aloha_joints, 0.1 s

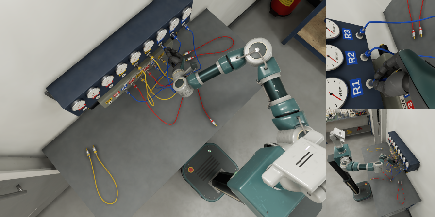R joints 96 27 -121 97 -154 86 63, 691 -147 329, 100 -1 -1, -1 -77 -64, 0, tips 16 38 125, 21 54 126, 4 54 125, -10 40 66, -21 39 59. Torso joints 867. Base. Camera 333 222 1322, 16 -15 -97, -69 -72 0
[1.675, 0.474, -2.111, 1.689, -2.682, 1.504, 1.096, 0.01, 0.016, 0.038, 0.125, 0.021, 0.054, 0.126, 0.004, 0.054, 0.125, -0.010, 0.040, 0.066, -0.021, 0.039, 0.059, 0.867, 0.000, 0.000, 0.000]

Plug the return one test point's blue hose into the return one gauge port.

[1.670, 0.460, -2.102, 1.643, -2.676, 1.480, 1.083, 0.00, 0.015, 0.040, 0.124, 0.021, 0.054, 0.126, 0.005, 0.054, 0.125, -0.010, 0.040, 0.066, -0.021, 0.039, 0.059, 0.867, 0.000, 0.000, 0.000]
